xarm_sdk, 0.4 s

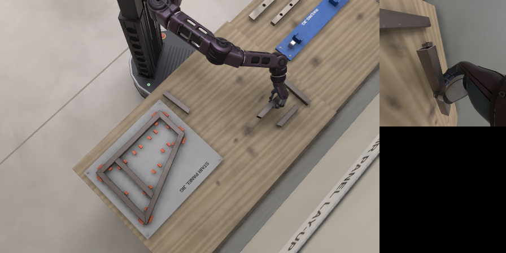R 640 -379 925, -28 -53 -80, 88 -47 0, 20, tips 14 23 104, 17 56 106, 4 56 105, -10 51 103, -23 52 92. Base. Camera 378 -924 2347, -6 24 -97, 97 23 0
arm.set_servo_cartesian([639.8, -379.5, 924.6, 180.0, 36.7, 62.0])
arm.set_gripper_position(211)
arm.move_thumb(14.1, 23.4, 104.4)
arm.move_index(17.4, 56.1, 105.7)
arm.move_middle(3.6, 55.9, 105.3)
arm.move_ring(-10.3, 51.3, 102.6)
arm.move_little(-23.1, 52.0, 91.8)
base.move(0.0, 0.0, 0.0)

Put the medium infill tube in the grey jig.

arm.set_servo_cartesian([638.9, -380.3, 926.0, 179.9, 36.5, 61.9])
arm.set_gripper_position(53)
arm.move_thumb(11.1, 41.4, 98.4)
arm.move_index(17.6, 45.5, 102.9)
arm.move_middle(3.8, 51.5, 103.3)
arm.move_ring(-10.5, 48.9, 101.7)
base.move(-32.1, -32.3, 1.5)
